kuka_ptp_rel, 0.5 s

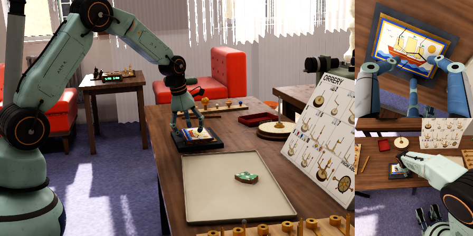R joints -21 22 96 -7 37 133, 519 199 821, 23 8 -97, -28 -95 -15, 65, tips 0 -40 147, 35 20 147, -36 19 147. Torso joints 119. Base. Camera 81 -1173 1243, 27 93 -25, 95 -29 -6

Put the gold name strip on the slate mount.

PTP_REL {A1 -0.16, A2 -1.11, A3 -0.77, A4 0.19, A5 1.89, A6 -0.15}
GRIP(63.2)
SET_middle({middle_x 0.3, middle_y 0.1, middle_z -1.1})
